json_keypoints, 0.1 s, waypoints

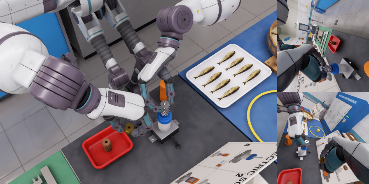R 770 -409 259, 0 0 -100, 58 82 0, 16, tips 21 39 153, 30 77 155, 6 74 154. L 725 -255 169, 65 -10 -75, 13 99 -2, 22, tips 21 -36 153, 30 -77 154, 6 -80 154. Camera 1086 -565 890, -50 31 -81, 60 80 -6
{"right": {"points": [769.5, -409.0, 379.0, 759.6, -423.6, 259.0, 780.4, -394.1, 259.1], "thumb": [21.1, 38.8, 153.1], "index": [30.0, 76.8, 154.7], "middle": [5.7, 73.7, 154.2]}, "left": {"points": [646.6, -243.2, 259.3, 727.4, -234.5, 168.5, 722.1, -275.7, 169.3], "thumb": [20.5, -36.4, 152.9], "index": [29.8, -77.1, 154.2], "middle": [5.6, -79.6, 154.4]}}

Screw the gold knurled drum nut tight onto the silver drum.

{"right": {"points": [768.6, -394.5, 374.0, 762.0, -403.2, 254.1, 774.4, -385.7, 254.0], "thumb": [21.0, 50.7, 150.1], "index": [29.7, 68.6, 152.7], "middle": [6.0, 69.7, 152.5]}, "left": {"points": [646.1, -242.9, 260.6, 727.7, -233.6, 170.5, 722.2, -275.8, 171.3], "thumb": [20.7, -36.1, 152.8], "index": [29.9, -77.8, 154.3], "middle": [5.5, -80.1, 154.2]}}
